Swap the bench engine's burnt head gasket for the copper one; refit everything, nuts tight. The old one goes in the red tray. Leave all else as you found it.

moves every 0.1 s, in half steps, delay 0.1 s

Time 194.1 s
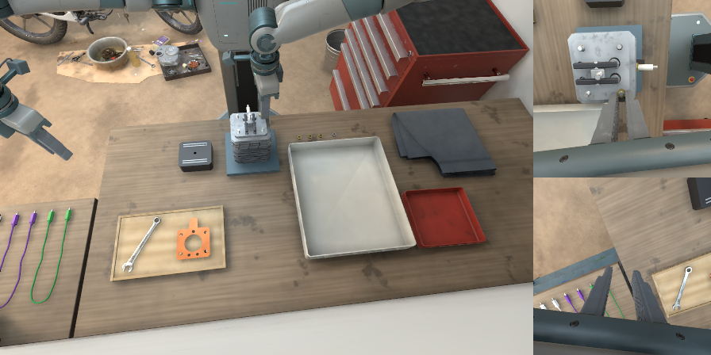C564 R373653337500600500591500459033e336597413 L503663380500600500469500595012e583570395

L495498508500350502500e464444525
L492498507498350500500e460440527
L492498505498358500500e458444527
L494498502498396500500e465460519
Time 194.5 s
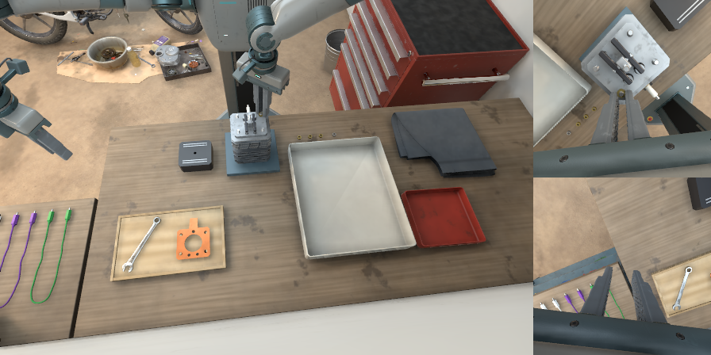C564 R373652337500600500591500459033e337597413 L502663381500600500413500549012e578561399

hold
hold
L502498500
hold
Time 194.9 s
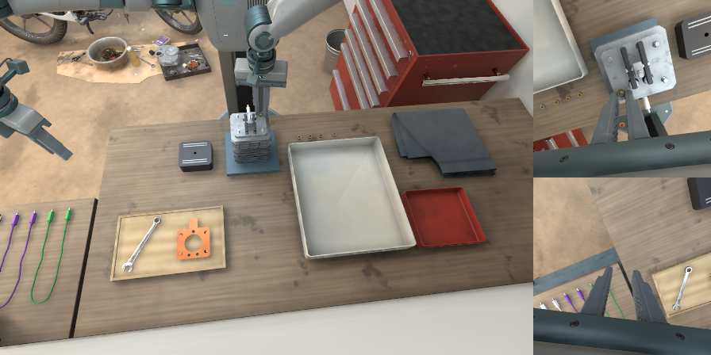C564 R373652337500600500591500459033e337597413 L501663381500600500400500506012e574555402

hold
L506498500500546500510
L508498497500594500506
L510500497500632500500e538558471
